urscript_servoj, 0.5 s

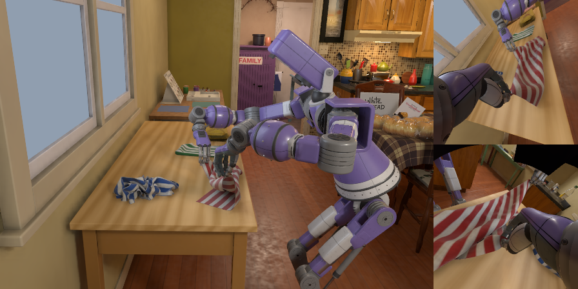R joints 91 37 -53 66 103 -92 -82, 548 -180 879, -2 7 -100, -26 96 7, 0, tips 16 43 121, 21 57 124, 4 58 124, -12 56 122. L joints 117 74 -87 118 103 -51 -21, 463 195 967, 4 -8 -100, -51 86 -9, 0, tips 15 -45 121, 21 -57 125, 4 -52 123, -13 -51 121. Torso joints 390. Base. Camera 517 1385 1450, -1 -95 -30, -100 1 2
servoj([1.5936, 0.6496, -0.9254, 1.1507, 1.7956, -1.6126, -1.4326]) # right
rq_move(255) # right
set_thumb([0.016, 0.043, 0.121]) # right
set_index([0.021, 0.057, 0.124]) # right
set_middle([0.004, 0.058, 0.124]) # right
set_ring([-0.012, 0.056, 0.122]) # right
servoj([2.0407, 1.2976, -1.5197, 2.0606, 1.8037, -0.8829, -0.3579]) # left
rq_move(255) # left
set_thumb([0.015, -0.045, 0.121]) # left
set_index([0.021, -0.057, 0.125]) # left
set_middle([0.004, -0.052, 0.123]) # left
set_ring([-0.013, -0.051, 0.121]) # left
set_torso([0.390])
set_base([0.000, 0.000, 0.0000])

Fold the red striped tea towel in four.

servoj([1.6564, 0.8219, -0.8577, 1.4298, 1.8767, -1.5465, -1.0457]) # right
set_thumb([0.016, 0.050, 0.118]) # right
set_index([0.021, 0.052, 0.122]) # right
set_middle([0.004, 0.057, 0.123]) # right
servoj([2.1314, 1.2654, -1.4437, 1.9847, 1.8958, -1.0146, -0.3645]) # left
set_thumb([0.017, -0.054, 0.119]) # left
set_index([0.020, -0.048, 0.122]) # left
set_middle([0.004, -0.052, 0.124]) # left
set_ring([-0.013, -0.052, 0.121]) # left
set_torso([0.389])
